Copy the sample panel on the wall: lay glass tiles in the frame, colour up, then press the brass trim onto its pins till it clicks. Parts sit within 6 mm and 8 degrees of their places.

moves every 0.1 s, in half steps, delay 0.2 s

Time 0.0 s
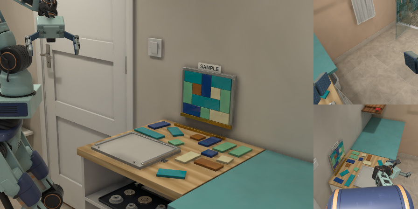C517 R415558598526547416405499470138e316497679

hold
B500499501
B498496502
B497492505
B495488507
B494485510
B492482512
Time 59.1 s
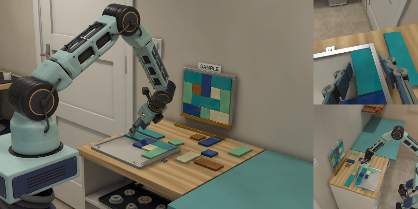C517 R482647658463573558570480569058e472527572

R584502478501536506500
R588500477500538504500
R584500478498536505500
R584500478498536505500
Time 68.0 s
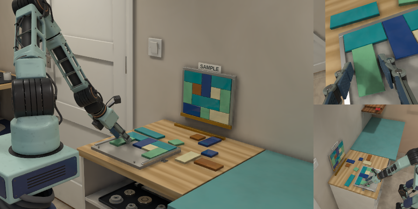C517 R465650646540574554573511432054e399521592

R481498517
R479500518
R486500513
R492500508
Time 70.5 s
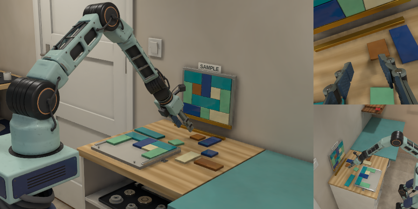C517 R529644664544576548571503429054e455528587

R538518512
R516510506
hold
R498500501
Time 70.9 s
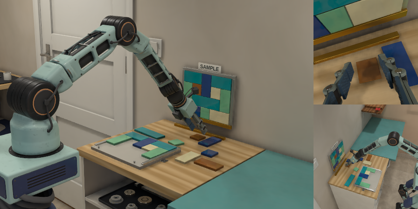C517 R544648668546576546570500429054e469537583

hold
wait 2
R498502501
hold
hold
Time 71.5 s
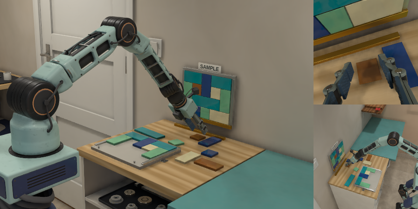C517 R544648668546575547570501429054e469538584

hold
R498514501499502498500
R498526501
R498528501
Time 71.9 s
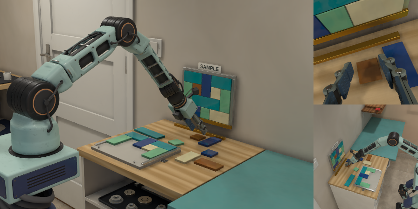C517 R544649668546575547570501429054e469538584

R502520499
R500512500
hold
hold
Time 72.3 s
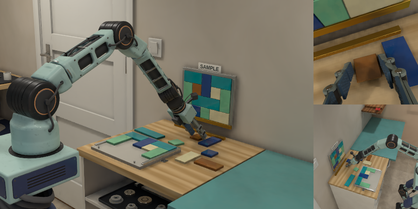C517 R544654668547575546570500428054e467542588

hold
hold
hold
R502498499
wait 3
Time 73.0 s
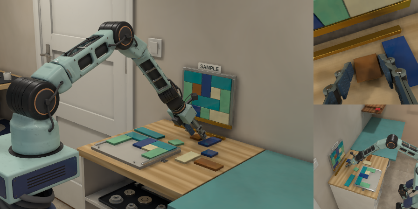C517 R544654668547575546570500428054e467542588

R500500500500500500460
R500500500500500500460
R500500500500500500460
R500502500500500500490
R500502500500500500490
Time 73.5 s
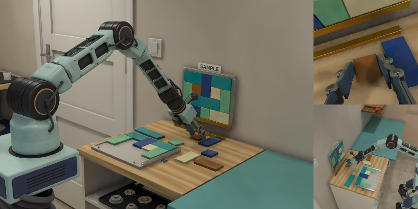C517 R544654668547575546570500428049e467542588

R500502500500500500490
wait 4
R498498501
R497488499500498500500
R493472499500494500500
R485450496500486500500
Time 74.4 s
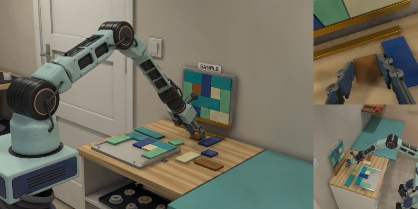C517 R544654668547575546570500428048e467542588

R472446491501476502500
R459462485503468501500
R450484481503464501500e535470436
R444498481503460501500e540482437
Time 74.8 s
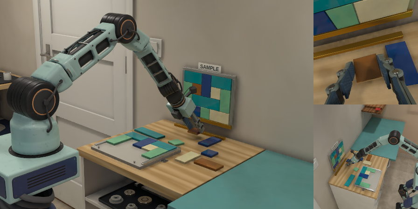C517 R540646667542575550577500436048e470534580

R439500481503458501500e546490430
R440500478504460500500e529490448
R438502479504460500500
R438502477503460501500
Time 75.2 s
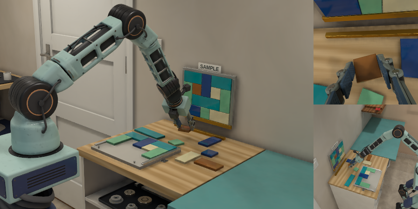C517 R530643663527574561591501459048e478529567

R441502476501460502500
R444502477501462502500
R445502478503462501500
R443500479503460501500
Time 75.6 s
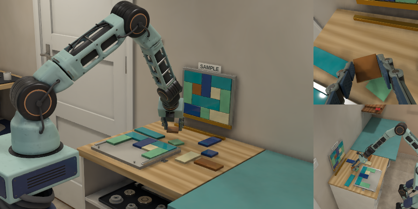C517 R517643658507573568599501488048e479526561

R444500477503460501500
R445498478503462501500
R445500478503462501500
R445500478503462501500
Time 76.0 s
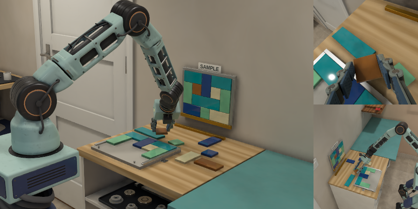C517 R505643654487571569599502517048e479525560

R443502479503460501500
R440504478502460499500
R439506476502462499500
R437510475503462501500
